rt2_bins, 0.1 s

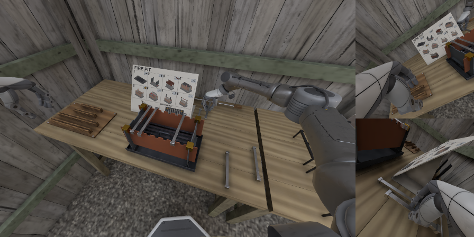R 747 -246 37, -5 2 -100, 36 93 0, 7, tips 16 37 134, 25 60 135, 6 60 135, -11 59 131. L 498 453 299, 0 0 -100, -97 26 0, 40, tips 14 -23 134, 25 -78 135, 7 -79 136, -11 -79 131. Base. Camera 137 -5 598, 69 -5 -72, -7 -100 0

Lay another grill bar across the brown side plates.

0 127 128 147 128 128 128 255 128 128 128 128 128 128 128 128 128 128 128 128 128 128 128 128 128 128 158 128 128 128 128 128 128 128 128 128 128 128 128 128 128 128
